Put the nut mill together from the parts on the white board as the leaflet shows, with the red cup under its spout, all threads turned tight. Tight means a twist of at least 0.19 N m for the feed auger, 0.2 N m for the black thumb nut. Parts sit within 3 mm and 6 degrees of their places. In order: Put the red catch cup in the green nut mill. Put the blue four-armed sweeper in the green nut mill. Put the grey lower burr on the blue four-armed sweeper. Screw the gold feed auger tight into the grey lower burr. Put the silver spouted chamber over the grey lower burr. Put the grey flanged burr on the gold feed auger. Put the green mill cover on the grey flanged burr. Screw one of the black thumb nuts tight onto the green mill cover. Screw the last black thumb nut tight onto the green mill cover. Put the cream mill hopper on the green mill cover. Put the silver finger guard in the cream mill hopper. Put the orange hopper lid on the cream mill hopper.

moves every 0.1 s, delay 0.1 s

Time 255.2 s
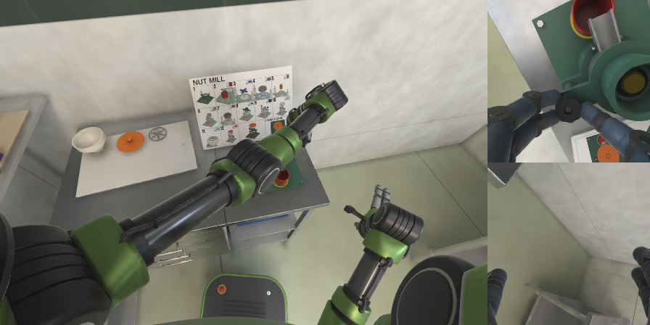C557 R603670316541562566533422553126t500425646i512574647m488574647e543656221 L548664380506600499404506528018t500519645i512483646m488485646e504603311

L500498499500556499500t500493498i500505498m500504499
L500498499500567500500m500503499
L500498500501571500500t500493498i500504498m500502499
L500498500501571500500t500494498
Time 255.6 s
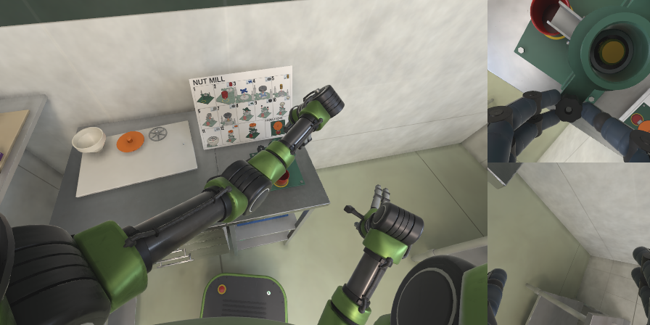C557 R603670316541562566533422553126t500425646i512574647m488574647e543656221 L549664380504600494442507581019t500520645i512483646m488485646e500616306

L500498499501571500500t500497499i500502499m500501499
L500498499501570499500t500501500i500501500m500501500
L499498500502544499500t500502500i500499500m500499500
L499498500501498499500t500503500i500498500m500497500
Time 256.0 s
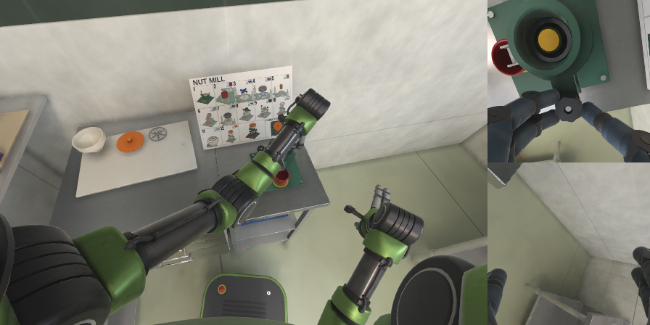C557 R603670316541562566533422553126t500425646i512574647m488574647e543656221 L549664380498600493524507597021t500520645i512482647m488484646e493626302

L497499499500457500500t500503500i500498500m500496500
L497499499500436500500t500501500m500497500
L498500499501430500500
L498499500501429500500t500501500i500498500m500497500
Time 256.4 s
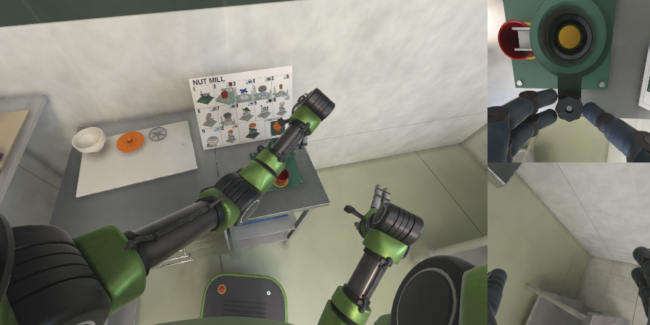C557 R603670316541562566533422553126t500425646i512574647m488574647e543656221 L549663380502600493478507597026t500523645i512480647m488481646e494624303

L498499499501429501500t500500501i500501499m500499500
L497498499500430501500t500496499i500504499m500503500
L497498499500456501500t500491497i500509498m500508498
L497498499500502501500t500498499i500500501m500499500
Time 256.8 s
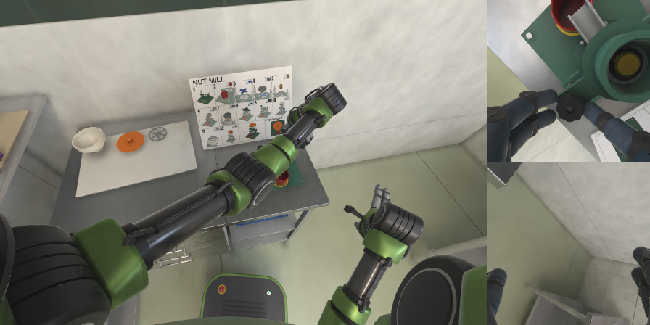C557 R603670316542562566533422553126t500425646i512574647m488574647e543656221 L549664380506600497412507546025t500522645i512481646m488481646e502611308

L499499498500543500500t500495498i500502499m500501499
L499499498500564500500t500490497i500507498m500504499
L499498499501570500500t500487495i500509496m500508497
L500498500501570500500t500488496m500507498
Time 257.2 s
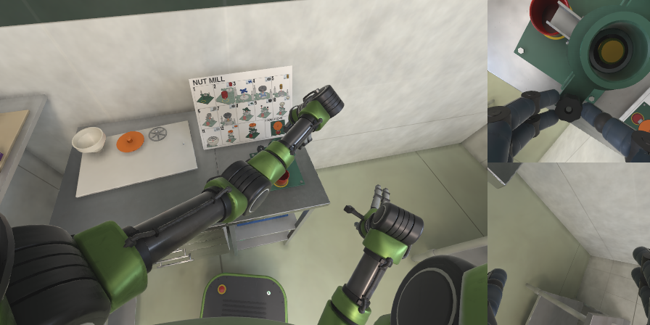C557 R603670316541562566533422553126t500425646i512574647m488574647e543656221 L549664380504600494443507582019t500520644i512483646m488484645e500616306

L500498499501570500500t500495498i500504498m500502499
L500498499501570499500t500501500i500499500m500499500
L500498499502544499500t500503500i500498500m500497500
L499498500502498499500
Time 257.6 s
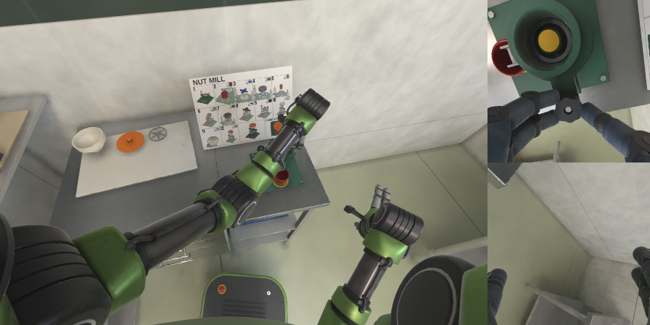C557 R603670316541562566533422553126t500425646i512574647m488574647e543656221 L549664380498600493524507597021t500520644i512482646m488484645e492626302

L498499500500457499500i500499500
L498499500500437500500t500499500
L498499499500431500500t500499500
L498499499501430501500
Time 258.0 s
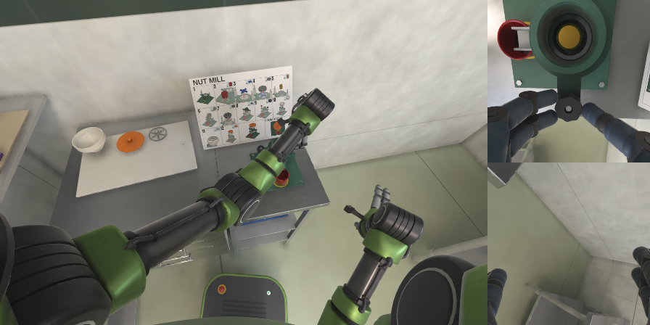C557 R603670316541562566533422553126t500425646i512574647m488574647e543656221 L549664380502600493477507597024t500522644i512480646m488482645e494624303

L498499499501429500500t500502501i500499501m500497502
L498498499501430501500t500497500i500503500m500501501
Lt500492498i500507498m500505499
L498498499500502501500t500487496i500510497m500510497
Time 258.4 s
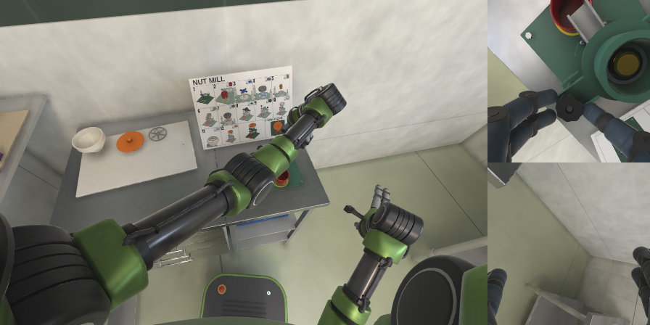C557 R603670316542562566533422553126t500425646i512574647m488574647e543656221 L549664380506600497412506546024t500522645i512481646m488481646e502611308

L499499498500543500500
L499498498500564500500t500488496i500510497m500507498
L499498499501570500500t500488496
L499498499501571500500
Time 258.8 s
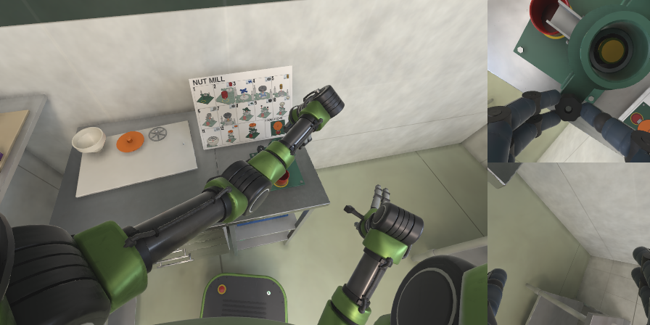C557 R603670316541562566533422553126t500425646i512574647m488574647e543656221 L549664380504600494442507581018t500519644i512483645m488485645e500616306

L499498499501571500500t500494498i500505499m500503499
L499498499501571500500t500501500i500500499m500500499
L499498500501545499500t500502500i500498500m500498500
L499498500501499499500t500502500m500498500
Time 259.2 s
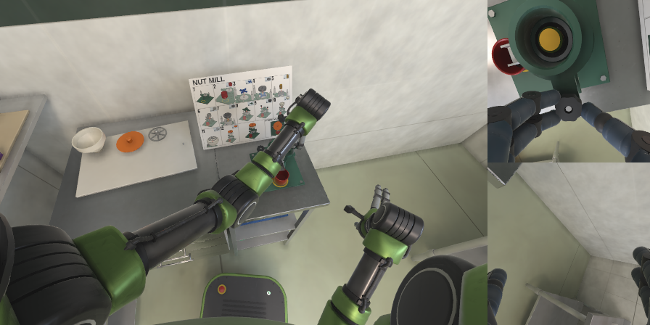C557 R603670316541562566533422553126t500425646i512574647m488574647e543656221 L549664380497600493523507597020t500521644i512482646m488485645e492626302

L498499500501458499500i500499500
L498499500501437499500
L499499500501431500500t500499500
L498498500501430500500t500498500
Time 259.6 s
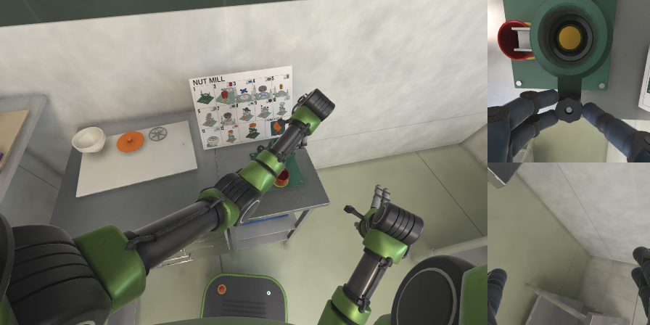C557 R603670316541562566533422553126t500425646i512574647m488574647e543656221 L549664380502600493477507597023t500522644i512481646m488483645e494624303

L498498499501430500500t500500501m500498501
L498498498501430500500t500495499i500504499m500503500
L498498499500456501500t500489497i500509498m500507499
L498498499500502501500t500487495i500510497m500509497
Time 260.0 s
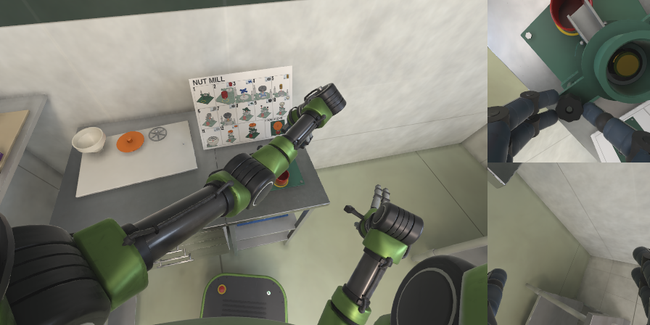C557 R603670316542562566533422553126t500425646i512574647m488574647e543656221 L549664380506600498412507546022t500521645i512482645m488483645e501611308

L499499499500543501500t500490496i500508498m500507498
L499499498500564500500t500490496i500510497
L499498499501570500500t500489496i500511497m500507498
L499498499501571500500t500488496
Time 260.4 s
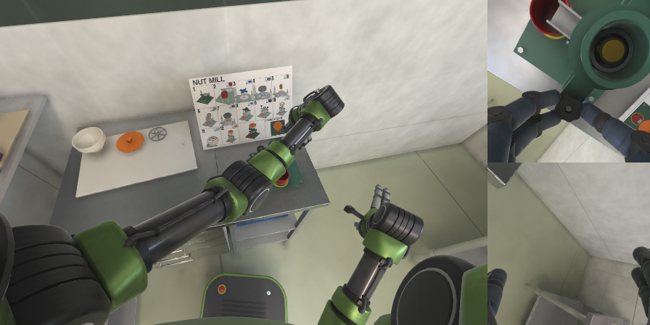C557 R603670316541562566533422553126t500425646i512574647m488574647e543656221 L549664380504600494442507581018t500520644i512483645m488486645e500616306

L499498499501571500500t500494498i500505498m500503499
L499498499501571500500t500500499i500499500m500499500
L499498500502545499500t500501500i500498500m500498500
L498498501502499499500t500502500i500498500m500497500
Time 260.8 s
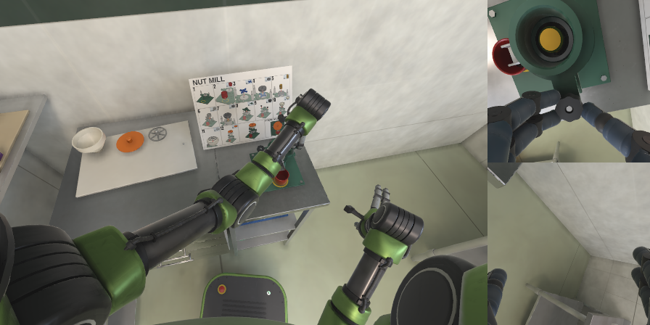C557 R603670316541562566533422553126t500425646i512574647m488574647e543656221 L549664380497600493523507597020t500521644i512482646m488485645e492626302

L498499500501458499500
L498499500500437499500
L499499500501431499500
L498498500501430500500
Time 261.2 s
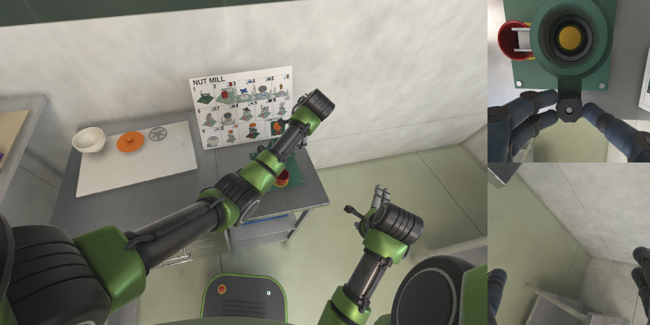C557 R603670316541562566533422553126t500425646i512574647m488574647e543656221 L549664380502600493477507597024t500523644i512481646m488483645e494624303

L498498499501430501500t500498501i500501501m500500501
L498498499500430501500
L498498498500443501500
L497498499500466501500t500499499i500501499
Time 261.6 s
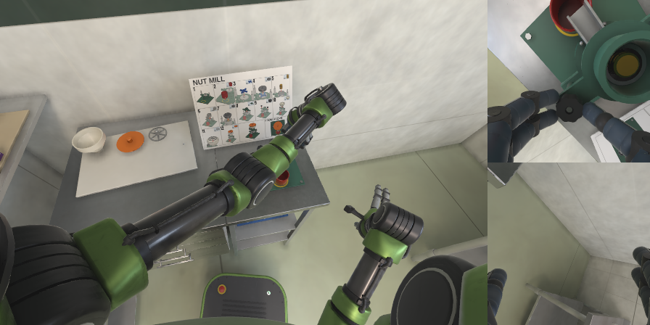C557 R603670316542562566533422553126t500425646i512574647m488574647e543656221 L549664380506600497411507546023t500522645i512482647m488482646e502611308

L498498498t500493498i500506498m500505499
Lt500488495i500510496m500509497
hold
Lt500487496i500512497m500509497
L499498499500513499500t500488496
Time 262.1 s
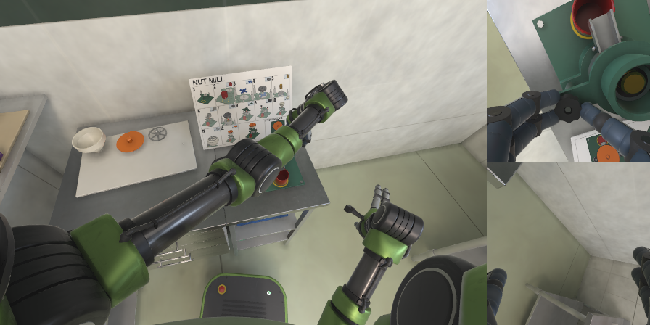C557 R603670316541562566533422553126t500425646i512574647m488574647e543656221 L548664380506600498404506527019t500519644i512483646m488485646e504602312

L500498499500536499500i500512496m500509497
L500499499501556500500t500489496i500511496m500508497
L500499499501567500500t500490497i500509497m500506498
L500498499501570500500t500492497i500508497m500505498
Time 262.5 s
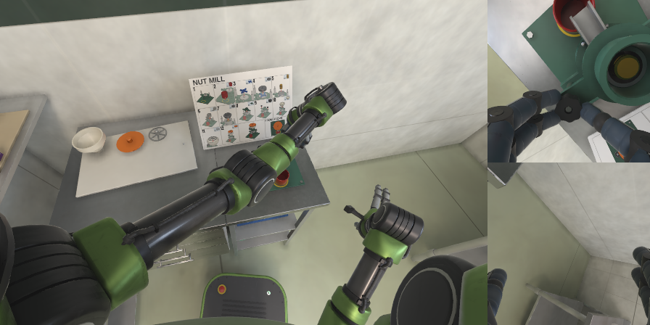C557 R603670316541562566533422553126t500425646i512574647m488574647e543656221 L549664380505600496420507559018t500519644i512483646m488486645e501611308

L500498500501571500500t500492498m500504499
L500499500501570500500t500496499i500504499m500502500
L499499499501570499500t500499500i500501500m500501500
L499499500501544499500t500501500i500499500m500499500
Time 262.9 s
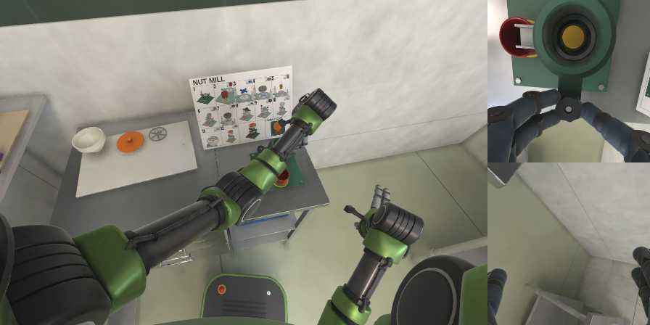C557 R603670316541562566533422553126t500425646i512574647m488574647e543656221 L549664380500600493493507600019t500520645i512483647m488485646e494624302

L499499500501498499500t500503500i500498500m500497500
L498499500501457499500i500498499m500497499
L498499499500436500500
L498499499500431500500t500500499
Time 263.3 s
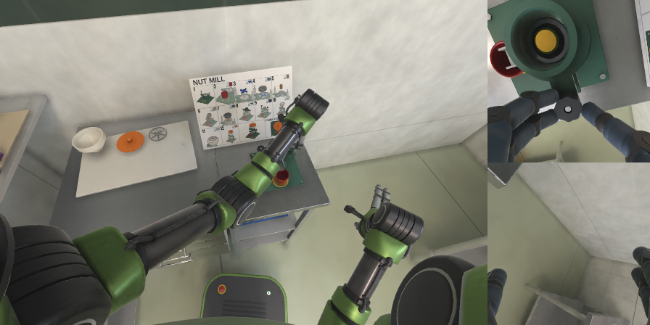C557 R603670316541562566533422553126t500425646i512574647m488574647e543656221 L549664380500600493509507599024t500522645i512481647m488483646e493626302

L498498499501429501500t500499500i500499500
L497499499501429501500t500497501i500502501m500500502
L498498499500430501500m500500501
L497498499500456501500t500499500i500501500
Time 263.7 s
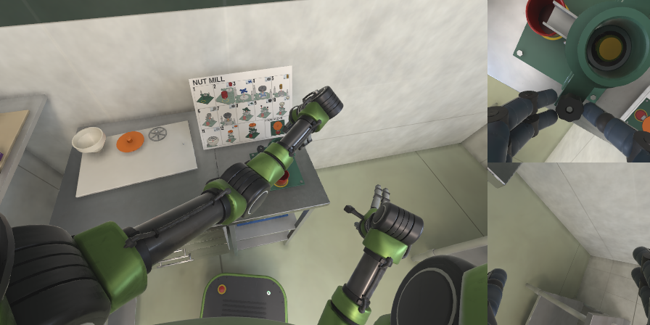C557 R603670316541562566533422553126t500425646i512574647m488574647e543656221 L549664380505600495430507571025t500523645i512480646m488482646e500615306

L498498499500502501500t500493497i500505498m500505498
L499499498500543500500t500492496i500506497m500506498
L499499499500564500500t500495498i500505498m500504499
L499498499501570500500t500492497i500506498m500504498
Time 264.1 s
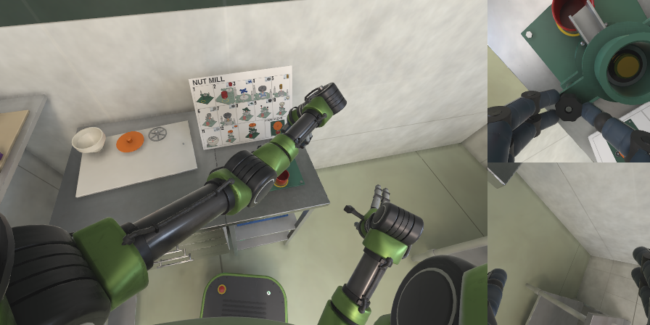C557 R603670316541562566533422553126t500425646i512574647m488574647e543656221 L548664380505600496420507559020t500520644i512483646m488484645e501611308

L500498499501571500500t500488495i500508497m500507497
L500498499501571500500t500494498i500504499m500504499
L500498499501571499500t500501500i500499500m500499500
L499498500502545498500t500502500i500498500m500498500
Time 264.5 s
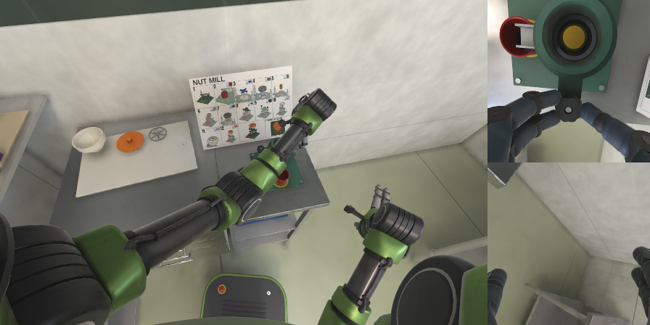C557 R603670316541562566533422553126t500425646i512574647m488574647e543656221 L549664380500600492492508599018t500520644i512484645m488485645e494624302

L499498500502499498500t500502500i500497500m500497500
L498498500501458499500
L498498500500437500500t500501500
L499499500500431500500i500498500m500497500
